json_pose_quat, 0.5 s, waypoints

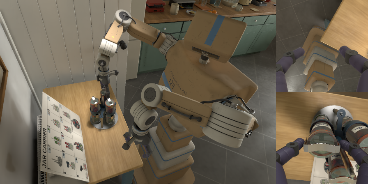R 411 -263 191, -1 0 -100, -9 100 0, 61, tips 0 -39 146, 0 38 146. L 397 185 285, 0 0 -100, 50 -86 0, 63, tips 0 40 146, 0 -40 147. Base. Camera 588 483 955, -34 -63 -70, -92 38 10
{"right": {"position": [0.411, -0.263, 0.191], "rotation": [0.003, 0.046, -0.999, -0.001], "gripper": 0.061, "thumb": [0.000, -0.039, 0.146], "index": [0.000, 0.038, 0.146]}, "left": {"position": [0.397, 0.185, 0.285], "rotation": [0.001, -0.965, -0.261, 0.000], "gripper": 0.063, "thumb": [0.000, 0.040, 0.146], "index": [0.000, -0.040, 0.147]}, "base": [0.000, 0.000, 0.000]}

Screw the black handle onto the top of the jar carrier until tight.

{"right": {"position": [0.408, -0.277, 0.248], "rotation": [0.002, 0.121, -0.993, -0.002], "thumb": [0.000, -0.040, 0.146], "index": [0.000, 0.039, 0.147]}, "left": {"position": [0.396, 0.186, 0.285], "rotation": [-0.001, -0.966, -0.257, 0.000], "gripper": 0.062, "thumb": [0.000, 0.039, 0.146]}}
